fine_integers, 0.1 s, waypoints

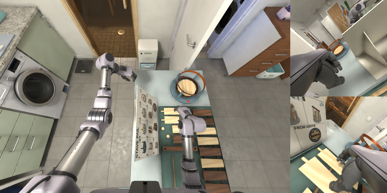R 367 -245 72, -5 3 -100, 99 16 -5, 63, tips 15 8 124, 24 86 125, 5 86 125, -11 40 66, -27 38 59. L 605 103 189, 2 -21 -98, 2 98 -21, 18, tips 15 -30 125, 22 -63 125, 5 -63 125, -11 -40 66, -27 -38 59. Base. Head 0 69. Camera 216 0 856, 36 0 -93, 0 -100 0
36695,-24544,7179,-19924,-23499,187,6348,1453,754,12412,2405,8594,12522,500,8611,12509,-1128,3982,6590,-2706,3768,5937,60525,10336,18866,266,31007,-3231,1806,1478,-3009,12467,2191,-6332,12533,500,-6298,12490,-1131,-4010,6580,-2714,-3806,5920,0,0,0,15,12000

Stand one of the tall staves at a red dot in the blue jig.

33969,-26668,6990,-22157,-22246,22,6334,1460,732,12411,2405,8531,12522,500,8610,12511,-1156,4056,6532,-2730,3762,5945,60528,10311,18829,262,30994,-3213,1881,1490,-3017,12468,2181,-6327,12533,500,-6219,12492,-1137,-4009,6590,-2721,-3803,5928,-4,-23,-1,103,12000
